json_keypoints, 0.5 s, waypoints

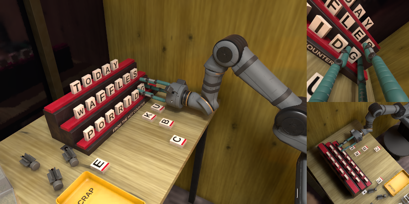R 796 -98 78, 100 0 0, 0 1 100, 43. Base. Camera 323 637 571, 41 -72 -55, -87 -50 0
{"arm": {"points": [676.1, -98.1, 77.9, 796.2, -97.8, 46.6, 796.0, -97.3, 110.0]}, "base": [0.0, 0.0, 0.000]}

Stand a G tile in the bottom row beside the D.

{"arm": {"points": [672.8, -98.1, 73.8, 793.0, -97.8, 44.0, 792.6, -97.3, 105.4]}, "base": [-0.1, 0.0, 0.000]}
